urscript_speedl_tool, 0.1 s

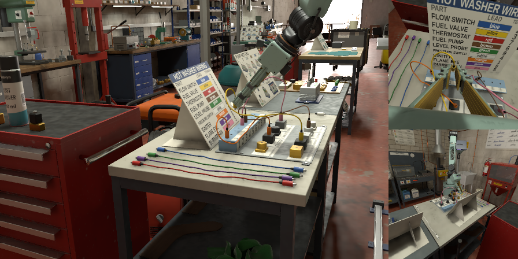R 156 290 1362, -58 77 29, 40 -4 91, 14. Base. Camera 1315, -1 28 96, 100 3 0

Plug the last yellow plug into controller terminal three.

speedl(in_tool([-0.072, -0.004, 0.096, 0.08, -0.10, 0.10]), a=5)
rq_move(254)
set_base([0.000, 0.000, 0.00])
